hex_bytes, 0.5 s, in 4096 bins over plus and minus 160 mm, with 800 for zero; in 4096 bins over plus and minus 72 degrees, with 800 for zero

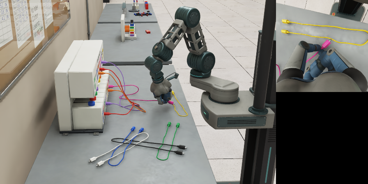R 141 759 1768, 27 91 33, -41 41 -81, 0, tips 0 -18 155, -23 0 94, 0 -3 147, 15 0 122. Base. Camera 789, 0 37 93, 100 1 0

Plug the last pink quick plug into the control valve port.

7AC77B6C269E7D88FAFFF80080C7F38008008008007F17F2800800800800800800
